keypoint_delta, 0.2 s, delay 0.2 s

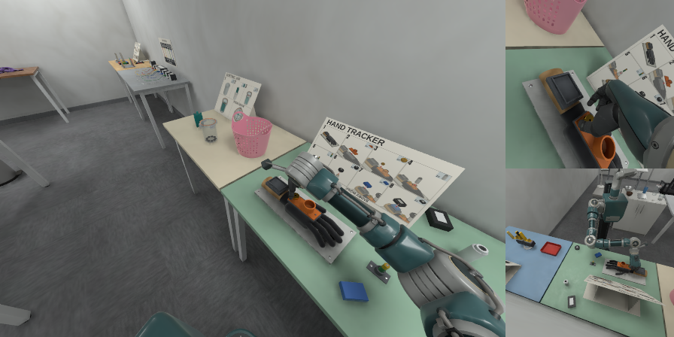R 149 476 416, 0 100 0, 36 0 93, 21, tips 17 20 125, 15 69 125, 6 44 75, -10 41 66, -21 39 59. Base. Camera 1346, 0 66 75, 100 0 0

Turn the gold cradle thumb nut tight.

R492500475502500506498500494t499505499i500500500m500500500r500500499l500500500
